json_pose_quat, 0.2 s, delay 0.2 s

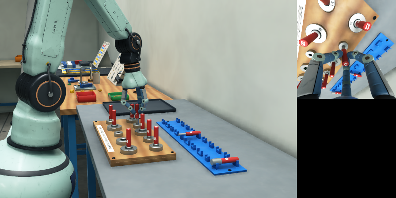R 308 132 77, 14 -1 -99, 99 1 14, 10, tips 0 -19 145, 9 4 145, -9 5 145. Base. Camera 7 -1081 380, 26 94 -20, 96 -27 0
{"arm": {"position": [0.308, 0.132, 0.077], "rotation": [0.052, 0.703, 0.708, 0.045], "gripper": 0.010, "thumb": [0.000, -0.019, 0.145], "index": [0.009, 0.004, 0.145], "middle": [-0.009, 0.005, 0.145]}, "base": [0.000, 0.000, 0.000]}

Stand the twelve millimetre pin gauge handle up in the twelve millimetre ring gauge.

{"arm": {"position": [0.308, 0.132, 0.060], "rotation": [0.053, 0.703, 0.708, 0.045], "gripper": 0.000, "thumb": [0.000, -0.013, 0.142], "index": [0.003, 0.000, 0.142], "middle": [-0.003, 0.001, 0.141]}}
